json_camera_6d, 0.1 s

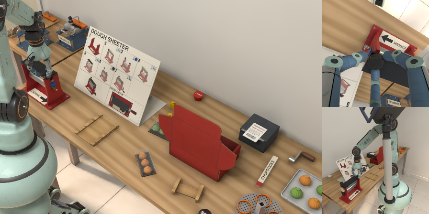R -494 -147 1682, 1 72 69, -73 -47 50, 34, tips 0 -25 146, 22 13 147, -21 12 147. Base. Camera 2076, 0 -73 -69
{"arm": {"position": [-0.494, -0.147, 1.682], "rotation": [-0.687, 0.507, -0.521, -0.727, -0.471, 0.500], "gripper": 0.034, "thumb": [0.000, -0.025, 0.146], "index": [0.022, 0.013, 0.147], "middle": [-0.021, 0.012, 0.147]}, "base": [0.000, 0.000, 0.000]}

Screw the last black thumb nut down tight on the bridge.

{"arm": {"position": [-0.494, -0.148, 1.682], "rotation": [-0.307, 0.658, -0.687, -0.952, -0.202, 0.232], "gripper": 0.034, "thumb": [0.000, -0.024, 0.146], "index": [0.022, 0.013, 0.147], "middle": [-0.021, 0.011, 0.147]}, "base": [0.000, 0.000, 0.000]}
